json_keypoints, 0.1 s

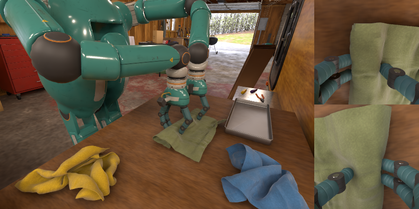R 452 -52 830, 5 0 -100, -99 12 -5, 35, tips 0 -27 146, 12 25 147, -12 26 147. L 470 75 830, 5 0 -100, 99 -12 5, 35, tips 0 26 146, 12 -26 147, -12 -25 147. Base. Camera 655 -511 1138, -47 78 -41, 85 53 3
{"right": {"points": [446.3, -52.4, 949.6, 479.3, -55.7, 831.0, 424.5, -49.2, 828.4], "thumb": [0.0, -26.7, 145.7], "index": [11.5, 25.4, 147.0], "middle": [-11.5, 26.0, 146.9]}, "left": {"points": [463.1, 75.8, 950.0, 496.7, 72.0, 831.6, 442.4, 78.7, 828.7], "thumb": [0.0, 26.3, 145.7], "index": [11.5, -26.1, 147.2], "middle": [-11.5, -25.1, 147.0]}, "base": [0.0, 0.0, 0.000]}

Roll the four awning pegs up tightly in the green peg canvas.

{"right": {"points": [454.4, -52.9, 948.1, 480.2, -56.3, 827.7, 425.4, -49.7, 828.5], "thumb": [0.0, -26.9, 145.8], "index": [11.5, 25.0, 147.0], "middle": [-11.5, 26.5, 147.0]}, "left": {"points": [470.2, 75.7, 948.8, 496.8, 71.9, 828.6, 442.1, 78.7, 829.0], "thumb": [0.0, 26.2, 145.8], "index": [11.5, -26.0, 147.2], "middle": [-11.5, -24.9, 147.1]}}
